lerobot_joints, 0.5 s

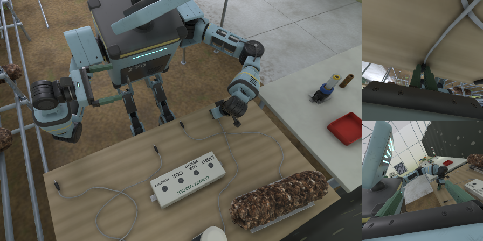R joints 70 32 15 126 -61 87 6, 365 -205 1213, 8 99 -9, 96 -10 -25, 110. L joints 111 39 -91 92 111 -104 -123, 435 210 877, -55 -1 -84, 3 -100 -1, 10. Torso joints 390. Base. Camera 929 -266 1768, -48 29 -83, 46 89 3
{"right_j1.pos": 70.2, "right_j2.pos": 32.4, "right_j3.pos": 15.3, "right_j4.pos": 126.4, "right_j5.pos": -60.5, "right_j6.pos": 86.6, "right_j7.pos": 5.8, "right_grip.pos": 100, "left_j1.pos": 110.6, "left_j2.pos": 39.3, "left_j3.pos": -90.8, "left_j4.pos": 92.1, "left_j5.pos": 111.1, "left_j6.pos": -103.7, "left_j7.pos": -122.9, "left_grip.pos": 9, "t1.pos": 389.9, "forward.pos": 0.0, "left.pos": 0.0, "turn_left.pos": 0.0}

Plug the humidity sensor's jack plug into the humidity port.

{"right_j1.pos": 69.6, "right_j2.pos": 32.2, "right_j3.pos": 15.4, "right_j4.pos": 126.4, "right_j5.pos": -60.6, "right_j6.pos": 86.8, "right_j7.pos": 5.5, "right_grip.pos": 100, "left_j1.pos": 115.6, "left_j2.pos": 38.9, "left_j3.pos": -87.8, "left_j4.pos": 100.4, "left_j5.pos": 105.4, "left_j6.pos": -97.8, "left_j7.pos": -118.7, "left_grip.pos": 0, "t1.pos": 392.0, "forward.pos": 0.0, "left.pos": -0.2, "turn_left.pos": 0.0}
